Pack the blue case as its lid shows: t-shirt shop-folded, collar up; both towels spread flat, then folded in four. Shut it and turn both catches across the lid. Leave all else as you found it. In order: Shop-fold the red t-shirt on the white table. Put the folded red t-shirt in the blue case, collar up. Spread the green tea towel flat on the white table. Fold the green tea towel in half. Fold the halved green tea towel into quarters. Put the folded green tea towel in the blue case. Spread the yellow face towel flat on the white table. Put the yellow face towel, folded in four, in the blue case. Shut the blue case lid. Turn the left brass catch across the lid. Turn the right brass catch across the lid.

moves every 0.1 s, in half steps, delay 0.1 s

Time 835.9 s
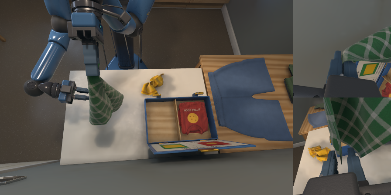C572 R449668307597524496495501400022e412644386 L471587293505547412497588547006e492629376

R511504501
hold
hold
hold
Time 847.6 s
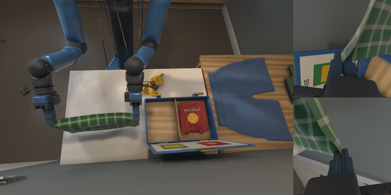C572 R410665273505557418503418443002e415681384 L499665278505557418497582557006e516679387

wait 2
L501500502
R501506502503500501500 L501506504503500501500
R500514506504500501500 L504514505504500501500
R500520508504500501500 L507520508506498500500
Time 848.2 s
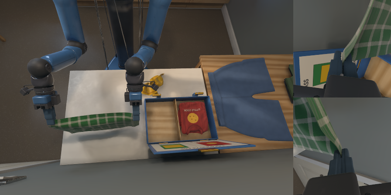C572 R410666273505558419503419442002e415681384 L499665279504558419497582558006e516679387

R500522508504500501500 L507522510506498500500
R501522510506500500500 L507522510506500500500
R502524512509500501500 L508524512506500500500
R500528515509500501500 L507528517508500500500
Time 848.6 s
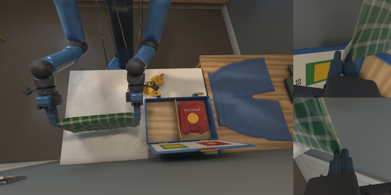C572 R410670275505561421503421439002e416681385 L500670280505562421496579561006e517680389

R502528518507500502500 L504528520509500501500
R501528523506500500500 L503526522507500502500
R500526527506500500500 L502526527506500500500
R499526532508500500500 L501528531508500500500
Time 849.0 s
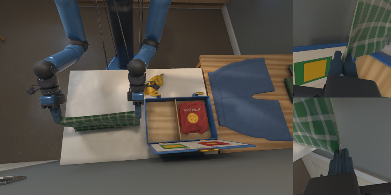C572 R410676279504566425504425434002e416682389 L501676284504566425496575566006e519681392

R500528534509500501500 L500528534508500500500
R501530535509500501500 L501530537508500500500
R502530539509500501500 L500530540509500501500
R500532540509500501500 L500532540509500501500
